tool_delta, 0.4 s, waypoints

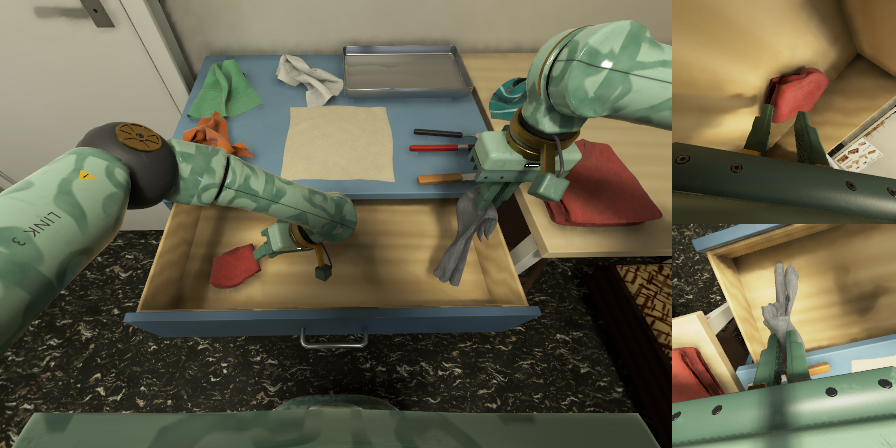R 240 369 271, 0 100 -1, -100 0 1, 7. L -151 562 275, -71 71 1, -65 -65 -40, 26. Base. Head 0 58. Camera 1260, 0 85 53, 100 0 0

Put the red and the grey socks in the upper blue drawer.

R500500500500500500501 L494526468527511508500 B500500500
